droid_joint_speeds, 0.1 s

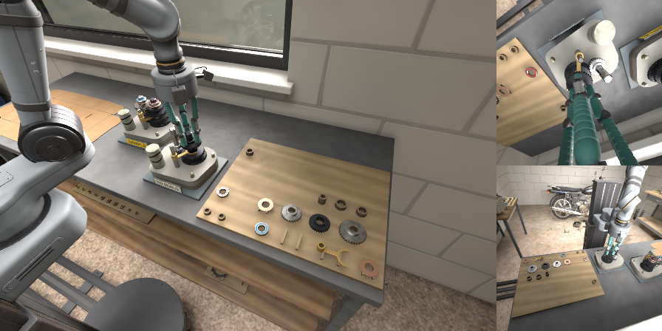R joints 6 28 8 119 -17 63 114, 447 -170 130, -1 1 -100, -26 97 1, 28. Torso joints 721. Base. Camera 27 -577 557, 63 33 -70, 43 -90 -4

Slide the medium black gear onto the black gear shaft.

[-0.02, 0.04, 0.09, 0.11, 0.08, -0.24, 0.06, 0.85, 0.000, 0.000, 0.000, 0.00]
